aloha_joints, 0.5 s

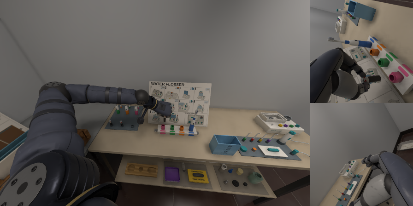R joints -37 32 77 129 99 -56 54, 338 -470 290, 71 67 -21, 69 -72 3, 96, tips 15 -12 123, 21 106 124, 4 106 125, -13 107 122, -28 104 102. L joints 108 73 -116 120 75 -34 -26, 531 268 137, 50 19 -84, -35 94 0, 3, tips 15 -33 125, 16 -57 125, 7 -45 63, -10 -42 56, -22 -41 51. Torso joints 640. Base. Head 36 36. Camera 121 51 567, 66 47 -59, 58 -81 0
[1.885, 1.279, -2.031, 2.089, 1.307, -0.587, -0.461, 0.03, 0.015, -0.033, 0.125, 0.016, -0.057, 0.125, 0.007, -0.045, 0.063, -0.010, -0.042, 0.056, -0.022, -0.041, 0.051, -0.642, 0.551, 1.346, 2.259, 1.726, -0.981, 0.939, 1.00, 0.015, -0.012, 0.123, 0.021, 0.106, 0.124, 0.004, 0.106, 0.125, -0.013, 0.107, 0.122, -0.028, 0.104, 0.102, 0.640, 0.000, 0.000, 0.000, 0.621, 0.627]

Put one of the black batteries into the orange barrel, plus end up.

[1.792, 0.975, -1.987, 1.944, 1.209, -0.531, -0.284, 0.00, 0.016, -0.043, 0.121, 0.018, -0.049, 0.122, 0.007, -0.045, 0.063, -0.010, -0.043, 0.056, -0.021, -0.040, 0.051, -0.642, 0.550, 1.347, 2.260, 1.728, -0.981, 0.938, 1.00, 0.015, -0.012, 0.123, 0.021, 0.106, 0.124, 0.004, 0.106, 0.125, -0.013, 0.107, 0.122, -0.028, 0.104, 0.102, 0.640, 0.000, 0.000, 0.000, 0.620, 0.627]
